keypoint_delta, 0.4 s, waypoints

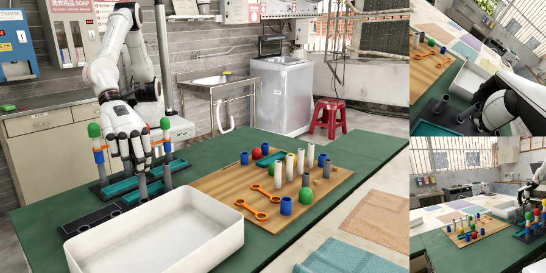R -206 355 754, 4 100 -5, 56 -6 -82, 12, tips 21 47 176, 34 81 178, 9 79 177, -14 61 79, -31 60 72. Base. Camera 1317, -2 34 94, 100 6 0

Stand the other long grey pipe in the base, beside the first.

R499512493506499498493502517t501509497i498492497m500498499r499500500l501500500 B500500500
